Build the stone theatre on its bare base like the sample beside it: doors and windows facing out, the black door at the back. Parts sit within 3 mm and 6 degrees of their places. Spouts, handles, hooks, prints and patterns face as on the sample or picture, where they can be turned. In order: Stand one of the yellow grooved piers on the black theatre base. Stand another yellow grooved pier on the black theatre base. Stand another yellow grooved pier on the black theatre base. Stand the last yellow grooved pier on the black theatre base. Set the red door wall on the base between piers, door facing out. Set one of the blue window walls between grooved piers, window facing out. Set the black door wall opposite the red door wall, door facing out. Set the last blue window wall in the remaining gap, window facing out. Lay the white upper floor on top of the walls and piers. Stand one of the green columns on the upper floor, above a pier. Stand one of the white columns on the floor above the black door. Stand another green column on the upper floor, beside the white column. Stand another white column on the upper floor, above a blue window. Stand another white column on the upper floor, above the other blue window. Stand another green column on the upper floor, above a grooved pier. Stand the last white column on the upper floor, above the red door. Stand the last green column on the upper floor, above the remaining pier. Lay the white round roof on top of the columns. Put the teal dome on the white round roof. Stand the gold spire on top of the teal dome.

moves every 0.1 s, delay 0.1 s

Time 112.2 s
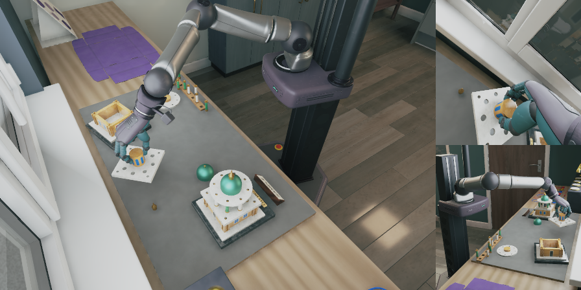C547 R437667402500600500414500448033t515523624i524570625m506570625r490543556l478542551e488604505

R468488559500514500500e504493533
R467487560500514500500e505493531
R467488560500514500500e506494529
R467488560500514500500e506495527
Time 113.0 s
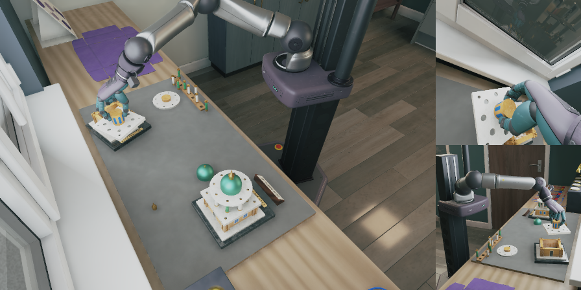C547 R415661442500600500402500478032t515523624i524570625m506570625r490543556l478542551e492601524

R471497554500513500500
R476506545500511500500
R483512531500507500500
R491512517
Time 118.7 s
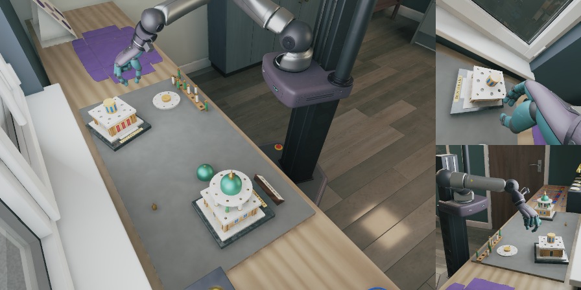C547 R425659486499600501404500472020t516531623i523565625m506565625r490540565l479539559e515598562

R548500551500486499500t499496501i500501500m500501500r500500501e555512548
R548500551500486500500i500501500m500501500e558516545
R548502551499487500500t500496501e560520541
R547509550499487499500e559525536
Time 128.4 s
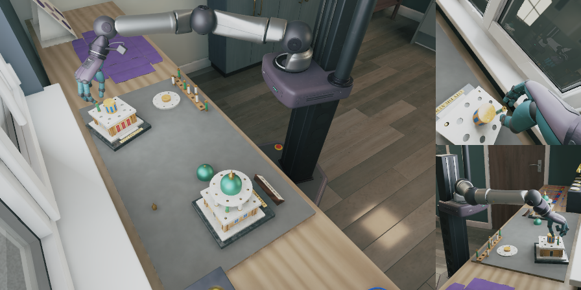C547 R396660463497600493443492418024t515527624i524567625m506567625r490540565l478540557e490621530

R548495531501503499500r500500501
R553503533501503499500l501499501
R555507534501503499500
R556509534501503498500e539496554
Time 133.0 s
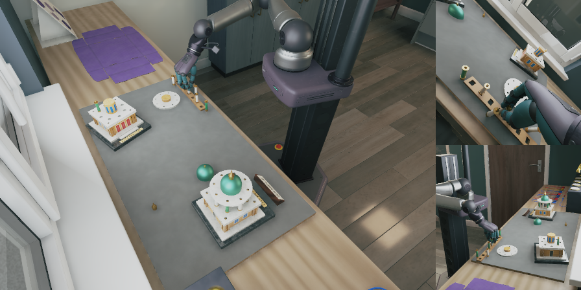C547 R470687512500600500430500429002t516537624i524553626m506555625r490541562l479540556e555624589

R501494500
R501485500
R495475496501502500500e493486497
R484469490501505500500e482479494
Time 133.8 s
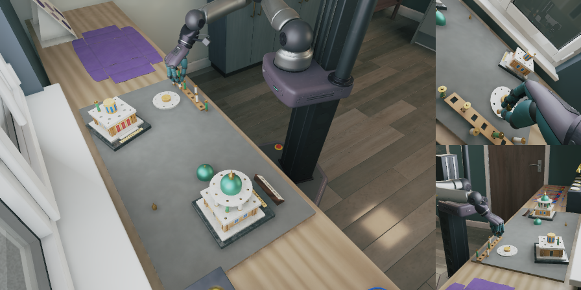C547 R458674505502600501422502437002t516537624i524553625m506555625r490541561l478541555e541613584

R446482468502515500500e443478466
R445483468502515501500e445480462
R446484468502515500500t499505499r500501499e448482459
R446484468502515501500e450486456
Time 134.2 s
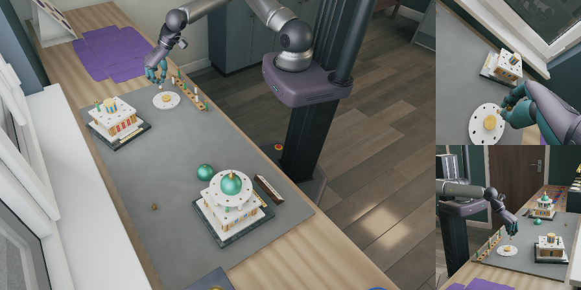C547 R439668494503600503413504452002t516537624i524553625m506555625r490541561l478541555e522606571

R446484467502515501500r500501499l500500499
R446484468502515501500m500497499r500500499
R446484468502514501500e458493447
R446484468502514501500e460497444
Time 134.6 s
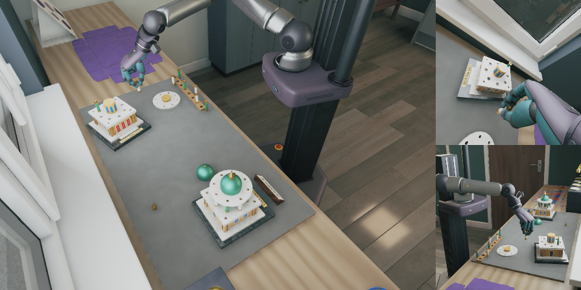C547 R420663483503600505406505467002t515537624i524553625m506555626r490542560l478541554e507602555

R446486468502515500500e462502440
R446488468502515500500e464505435
R451495471502514501500e469508437
R459504476502511501500e475512444
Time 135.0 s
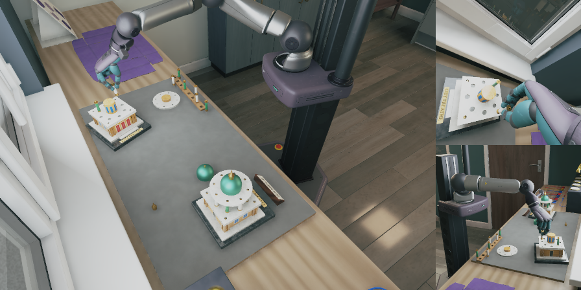C547 R402659472505600506401506484002t515537624i524553625m506555626r490542559l478541554e494603534

R472510484502508501500e483513459
R485512492
R495510497
hold
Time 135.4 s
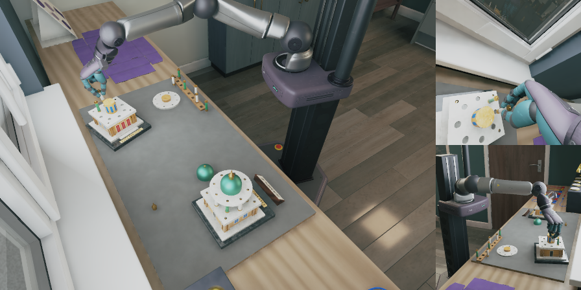C547 R395663468505600507401506491002t515537624i524553625m506555626r490542559l478541554e490607524

hold
R501501500
hold
hold
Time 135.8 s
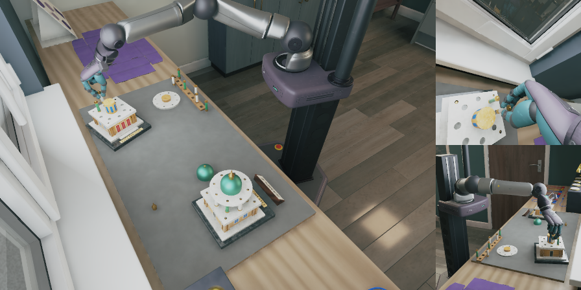C547 R394664468505600507401505491002t515537624i524553625m506555626r490542559l478541554e490607524

R501499501
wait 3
Rt501505498m500496498r500500499
hold
R501499501
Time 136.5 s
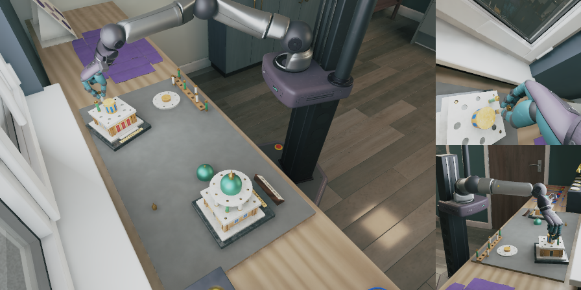C547 R394664468505600507401505491002t516537624i524553625m507555625r490541559l478541554e490607524

hold
hold
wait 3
R502500501500500502500
R503502501499500504500
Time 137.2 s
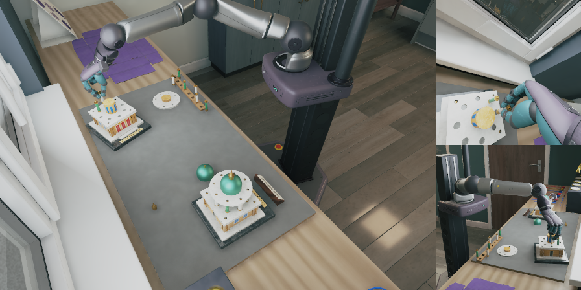C547 R394664468504600507401505491002t516537624i524553625m507555625r490541559l478541554e490607524

R503504502498500506500
R504505502498500507500
R504506501
R503506500499500503500
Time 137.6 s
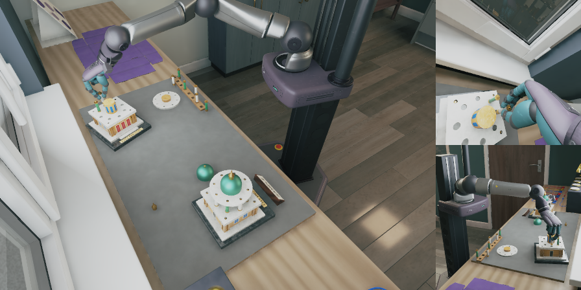C547 R395665469497600506400498491002t516537624i524553625m507555625r490541559l478541554e492606528

R502507500
R501507500
R501506501
R501504500
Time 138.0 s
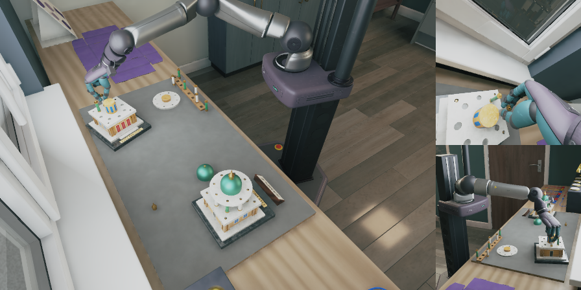C547 R395668469496600505400497491002t516537624i524553625m507555625r490541559l478541554e492607529

hold
hold
hold
Rt499504499i500499500m499497499
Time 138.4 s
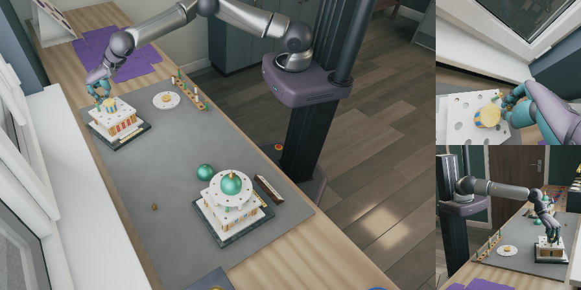C547 R395668469496600505400497491002t516537624i524553626m506555625r490541559l478541554e492607529

R501500500500499500500t500501500m500499500
Rt500499500i500501500m500501500
Rt500497500i500503500m501503500
R501500501500499500500t500495500i500506500m500505500
R501497501t500489500i501515500m500512500r500500502l500499502
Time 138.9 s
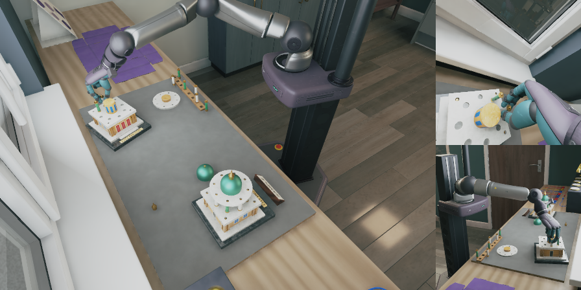C547 R395669469496600505401497490008t516534624i524556625m507558625r490541559l478541554e492607529

R501484500500500501500t499493500i500511500m500509500l501498503e501497500
R503471502500502501500t499497500i499506500e503490501
R511467512500503500500r500500502l501499502
R522471526499504500500l500500502
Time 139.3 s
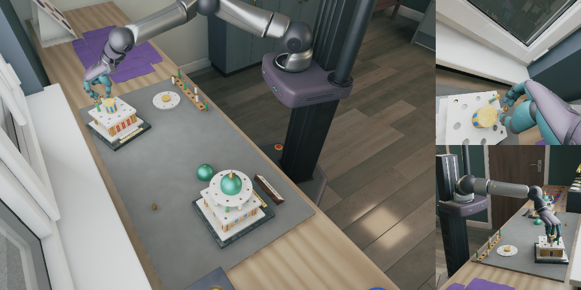C547 R396662469496600505400496491024t515527624i524566625m507567625r490541561l479538557e493604530

R533482539499505500500r500500502
R539492547499506500500r500500502e530481547
R543501551499507499500r500500502l500500501e533485548
R544505552499507499500r500500502l500500501e536488547
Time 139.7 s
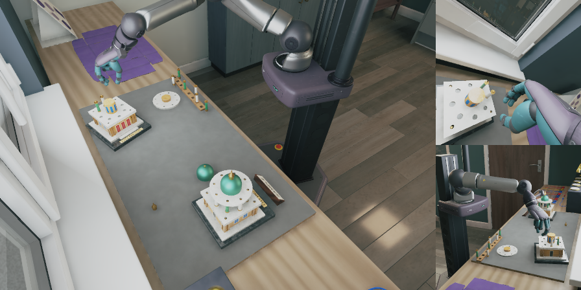C547 R408658484496600504400496498024t515528624i524566625m507567625r490541564l478539558e502597545

R544506552499507499500e538488544
R545506551499507499500r500499501e541488542
R544507551499507499500r500499501e543489539
R544507551499507499500e545490536
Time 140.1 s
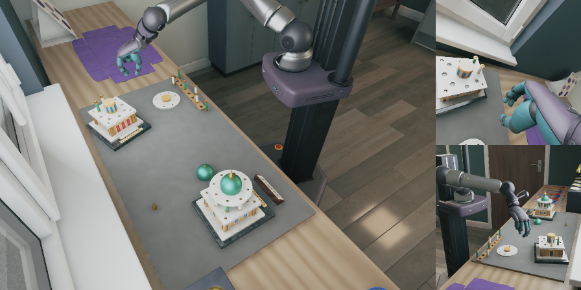C547 R422660501497600503400497506024t515528624i524566625m507567625r490540566l478539559e516593560

R544507551498507498500e547492534
R545507551498507498500e549493532
R545507552499507499500e551494529
R544507551499507499500e553495526
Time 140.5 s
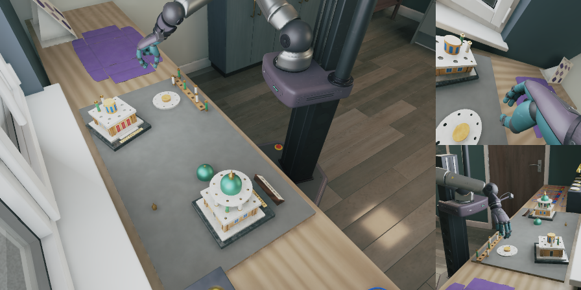C547 R437663519498600501401498514024t515528624i524566625m507567625r490540566l478539559e532590571

R544510551499507499500e553497523
R543514549499506499500e552500520
R539523546499506499500e545506518
R534531539499505499500e536512516
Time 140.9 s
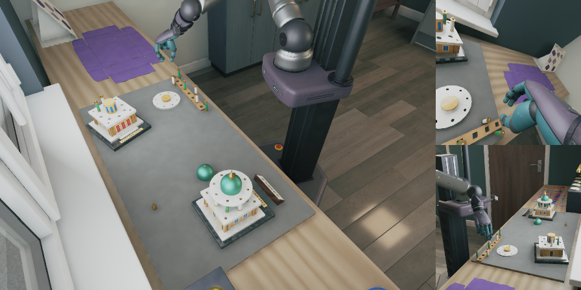C547 R451667536499600500402499522024t515528624i524566625m507567625r490540566l478539559e550590579

R524535527e521516513
R514532515e510516510
R507523506
hold
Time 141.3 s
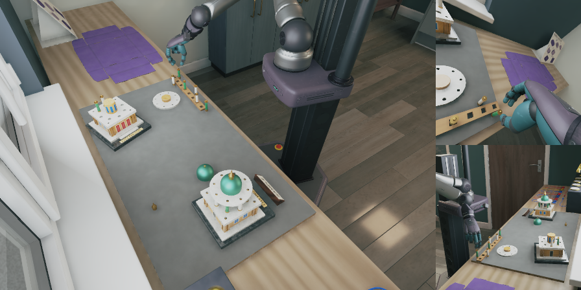C547 R457679543500600499403500524024t515528624i524566625m507567625r490540566l478539559e555595583

hold
hold
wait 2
R501509499500501500500t500504500i500495500m500495500
R500518498
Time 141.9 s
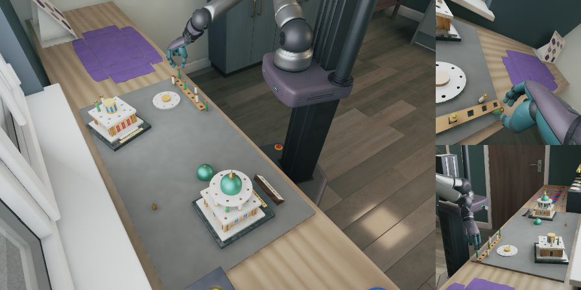C547 R457679543500600500403500524023t515528624i524566625m507566625r490540566l478539559e555596583

R501522498t500504500i500494500m500495500
R500518499t500503500i500494500m500494500
R501511499t500503500i500494500m500495500
Rt500503501i500494500m500494500
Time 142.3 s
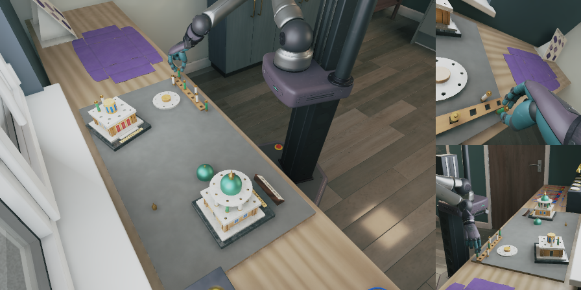C547 R457686543500600499403500525011t515533624i524558626m507559626r490540566l478539559e553600584

R501502499t500504501i500494500m500494500
Rt500505500i500495500m500494500
Rt500503499i500498499m499499499
Rt500507497i499497498m499498498r500500499l501501499
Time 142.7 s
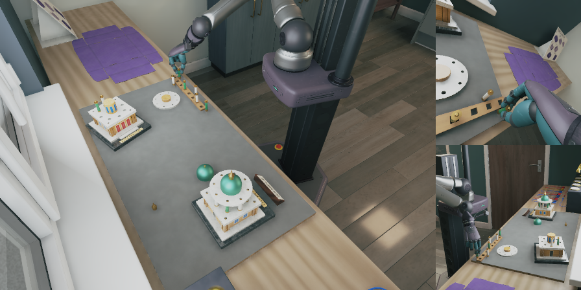C547 R457687543500600499403500525003t515535625i524553626m507553626r490540566l478539559e553600584

Rr500500497l501501498
Ri499496499m500497499l501500497
Rt501505499r500500497l500500498
Rl500501498
